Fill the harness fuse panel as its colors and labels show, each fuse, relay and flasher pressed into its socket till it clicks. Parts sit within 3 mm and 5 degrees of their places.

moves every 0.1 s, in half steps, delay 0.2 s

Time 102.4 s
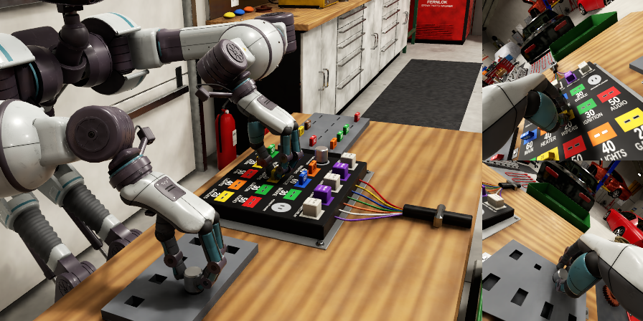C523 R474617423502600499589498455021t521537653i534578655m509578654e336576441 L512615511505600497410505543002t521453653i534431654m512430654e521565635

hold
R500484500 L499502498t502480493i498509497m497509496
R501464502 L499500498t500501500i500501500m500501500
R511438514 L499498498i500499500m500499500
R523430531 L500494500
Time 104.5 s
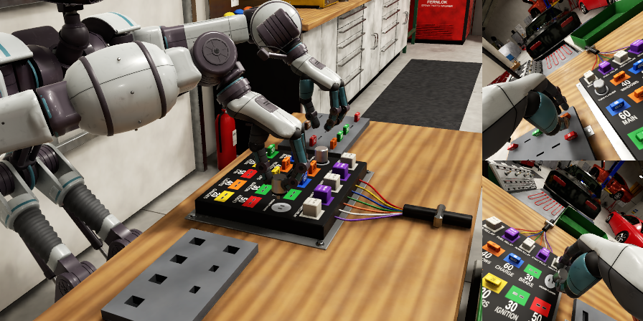C523 R512605479501600499589498455021t521537653i534578655m509578654e381569447 L547607565505600498411505545015t521460653i534424654m509424654e513566694

R500504500 L565498601500502500500e457510579
R500502500 L566500603e456512575
L565502601e459514565
L565504598e462510556
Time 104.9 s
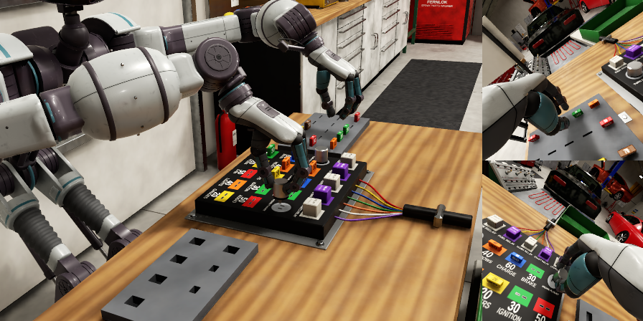C523 R512607479502600499589498455021t521537653i534578655m509578654e382570447 L560607585504600498411505545015t521460653i534424654m509424654e505569711

L559510590500500500500e464508549
L552516581
L533524555
L517524527
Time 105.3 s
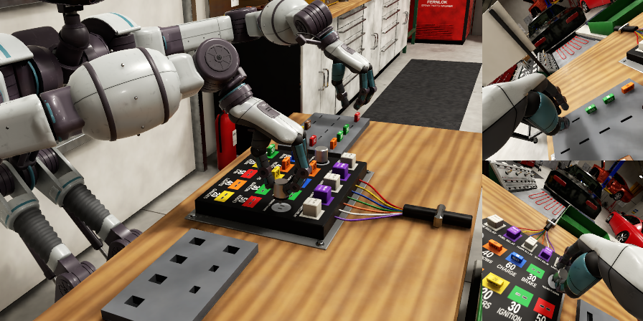C523 R512607479502600499589498455021t521537653i534578655m509578654e382570447 L573608605504600498411505546015t521460653i534424654m509424654e497571723

L506520508
L501512502
hold
hold
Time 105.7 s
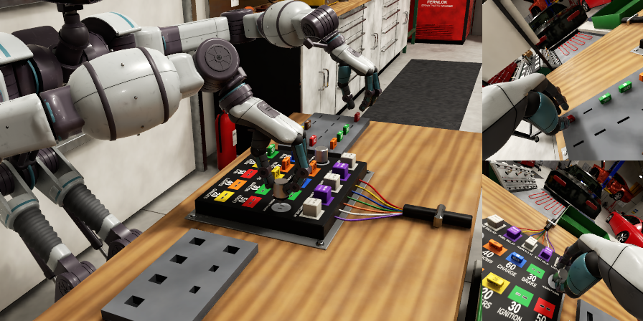C523 R512607479502600499589498455021t521537653i534578655m509578654e382570447 L578612613504600498411505546015t521460653i534424654m509424654e494573726

hold
hold
R500506500t502520494i498489496m500491496
R498512501t502522493i498488496m500490496
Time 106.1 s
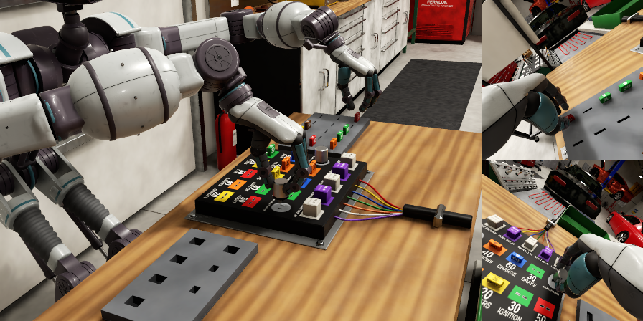C523 R512607479502600499589498455021t521537653i534578655m509578654e382570447 L578613613504600498411505546015t521460653i534424654m509424654e494573726

R498516501m499489496
R499514498
R500514500
R500514500
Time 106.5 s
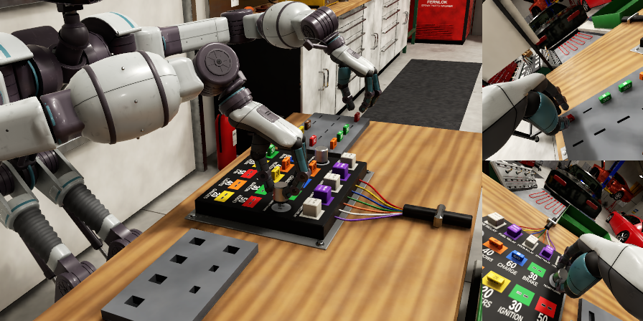C523 R512610480502600499589498455020t521537653i534577654m509578654e382571447 L578613613504600498411505546015t521460653i534424654m509424654e494573726

hold
hold
L500500500
hold
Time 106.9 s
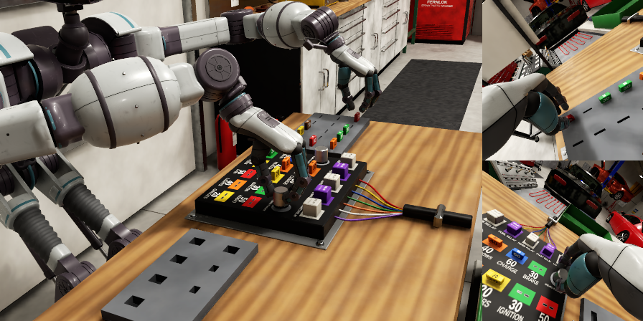C523 R512612479502600499589498455020t521537653i534577654m508577654e381572447 L578613613504600498411505546015t521460653i534424654m509424654e494573726

hold
R500502500t501511497i499494498m500495498
R500504500t500500501i500499500m500499500
R500502500t500499500i500501500m500501500
R498498501
R498494501t500500499i500501500m500501500
R500492500i500501500m500501500
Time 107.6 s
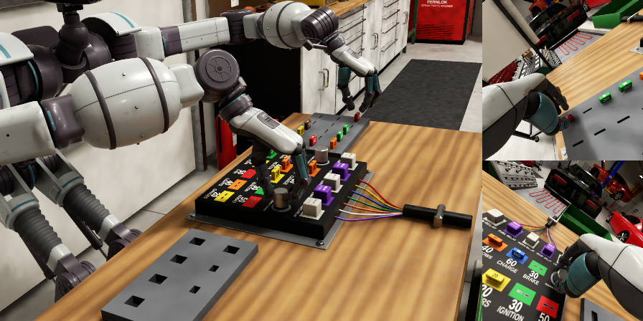C523 R512612479502600499589498455023t521535654i534578654m508578655e381572447 L578613613504600498411505546015t521460653i534424654m509424654e494573726

R500480500t500496500i500505500m500505500
R502466499t500494500i499507500m500508500
R506462498m500506500
R512468493t500498500i499502500
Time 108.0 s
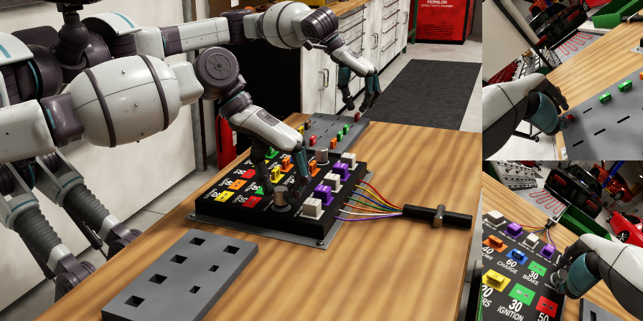C523 R512610479502600499589498455026t521534653i535581655m508580655e381571447 L578613613504600498411505546015t521460653i534424654m509424654e494573726

R526482488m501500500
R536494481e520492507 L502504499
R533508483 L502514499
R520520490 L500526500
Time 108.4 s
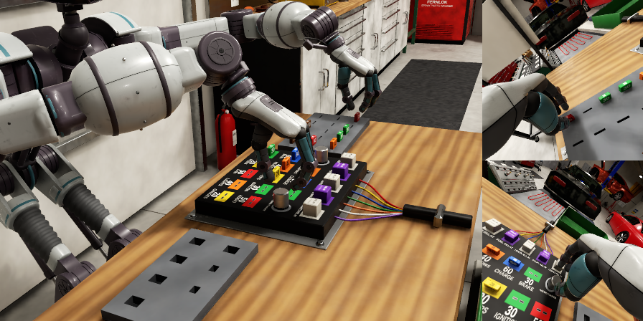C523 R514604478502600499589498455036t521529653i533586655m509586655e384569448 L578613613504600498411505546015t521460653i534424654m509424654e494573726

R508534497 L498528501499500498500
R500544497 L498524501t500498500m500501500
R499542498 L500514500t500495500i500504500m500505500
R500544497t500500501
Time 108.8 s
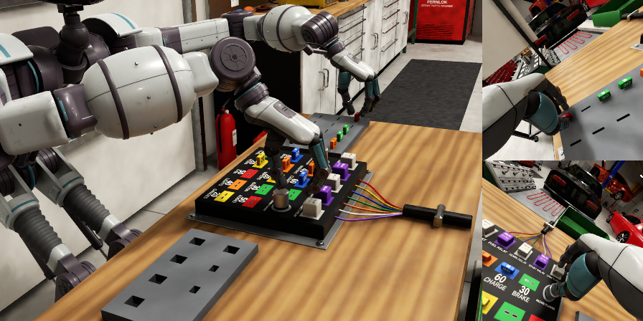C523 R519607476501600499589498455035t521530653i533585654m509586655e387569449 L578617613505600497411505546015t521460653i534424654m509424654e494574727

R502528496 L505508496t500495500m500505500
R504510495t501497502 Lt500496500i500504500m500505500
R504506495 Lt500498499i499500500m500501499
Rt501497501 Lt501492497i499503499m500503498
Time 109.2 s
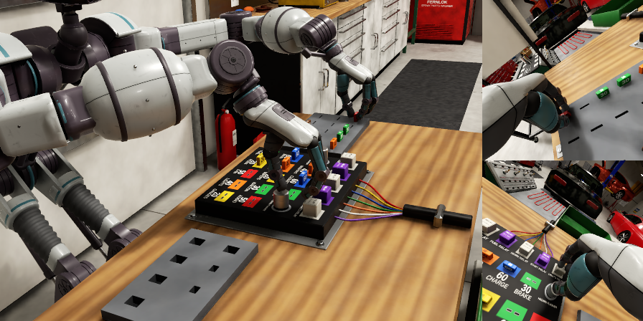C523 R519608477501600500589499455033t521533652i533585654m509586655e387570449 L577618613505600497411506546007t521456653i534427654m509428654e493574727

L500500500t502485495i499505498m499505497
Lt502484495i499507498m499507497
Li499508497
R500504500t500501500m500499500 L502490499m499508497
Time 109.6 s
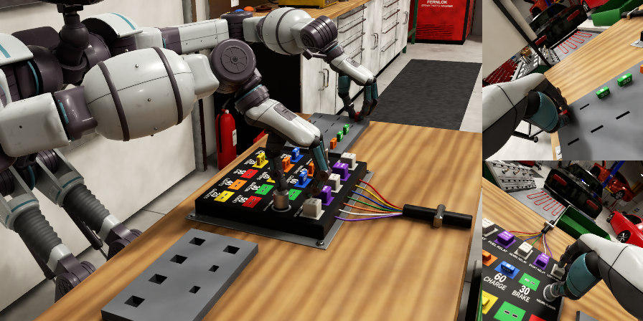C523 R519607476501600500589499455035t522530653i533585654m509586655e387570449 L578619613505600497411506546005t521454653i533428654m509429654e494575727

R500498500t500506499i500498500m499497499 L502472499
R499484498t500505499 L492448489e505484494
R498466497t500502500i500499500m500500499 L478430474e510476487
R486446488t500496500i500502500m500502500 L459430451
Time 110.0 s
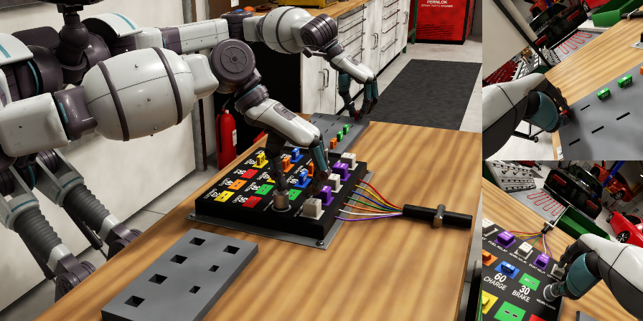C523 R519607476501600499589499455033t522532653i533585654m509585654e387570449 L578617613505600497411506546004t521453653i534429654m508430654e494574727

R467436472t500494501i500503500m500503501 L440450430
R446440450m500502501 L429476414
R426462433501498502500t500498500 L423492410
R416484423e408498476 L425498409e538486447
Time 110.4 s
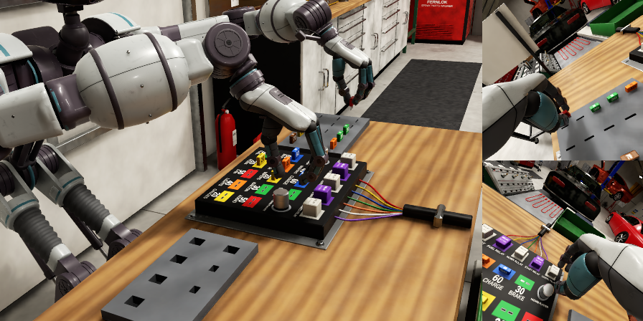C523 R516598474502600499589498455034t522531653i533585655m509586654e384566448 L570604604505600497411506546004t521454653i534429654m508430654e497570723

R412494421501500502500e403504477 L425500409e534482442
R412498421e404506481 L425500409e537484435
R413500423e405506486 L423502410e538486430
R413500420501500502500 L423502410501500502500e538484424
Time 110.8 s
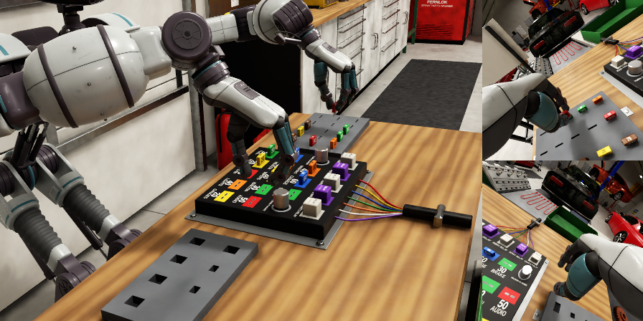C523 R500593459501600499590499455037t522530653i533587655m509586654e367565443 L555603586505600497411506546004t521454653i534429654m508430654e504568712

R412500421502500503500 L423500410
R415502426 L423500410
R424504432 L425500409e534484405
R442504446 L425500409e531480400
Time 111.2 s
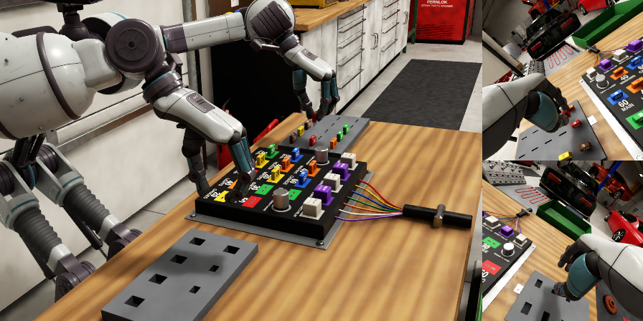C523 R483592443500600500590500455037t522530653i533587655m509586654e348566441 L539603568505600497411506546004t521454653i534429654m508430654e512565697

R461506464 L425500409e527482395
R480508483 L425500409e523484393
R494508495 L426500410e518484390
R500508500 L425502412e513484386
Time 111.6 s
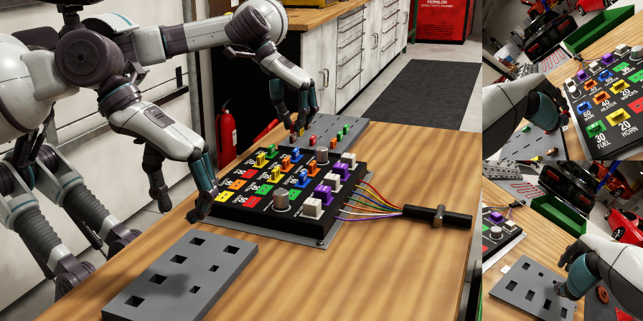C523 R470593432500600500589500455037t522530653i533587655m509586654e335569441 L524603549505600498411505546004t521454653i534429654m508430654e518562677

L425500409e508488382
R500502500 L429506414e503492390
L436512423e498494400
L451522444t501486495
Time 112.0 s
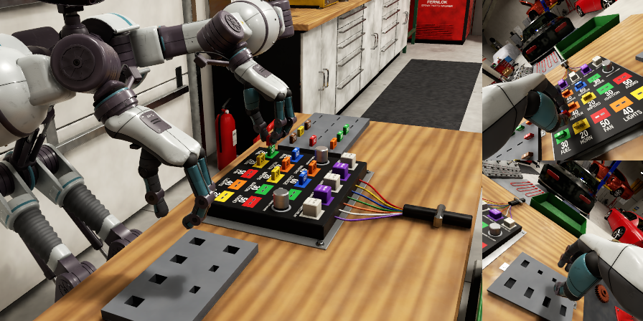C523 R469595431500600500590501455037t522530653i533587655m509586654e335569441 L508604531504600498411505546004t521454653i534429654m508430654e521559654

L471522467
L488522487
L498516497
L500510500
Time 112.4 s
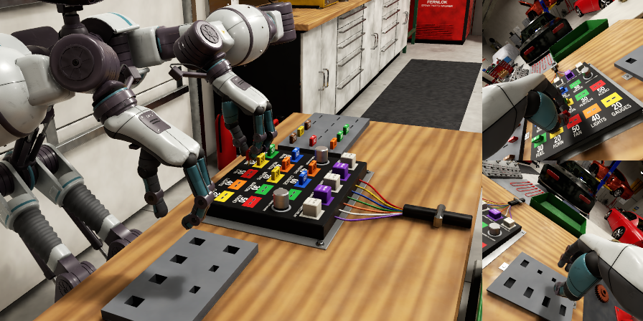C523 R469595431500600500589500455037t522530653i533587655m509586654e335569441 L498607518505600498411505546004t521454653i534429654m508430654e520559638

hold
hold
hold
hold
